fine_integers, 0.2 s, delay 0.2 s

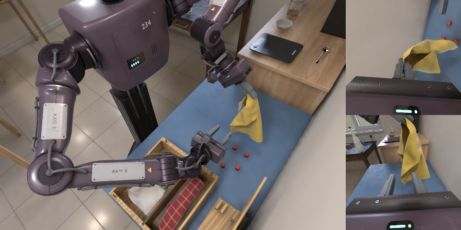R 441 65 233, -9 96 -26, 100 10 0, 40. L 452 192 334, 79 11 -60, -60 -8 -80, 2. Base. Camera 651 -292 901, -48 34 -80, 69 72 -10
44062,6497,23343,-13161,-14530,-10135,3984,45212,19223,33435,-17612,15359,-7662,176,0,0,0

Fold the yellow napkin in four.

43533,7609,18532,-14687,-16234,-8837,3684,45240,19355,33462,-17624,15370,-7660,14,3,4,-2
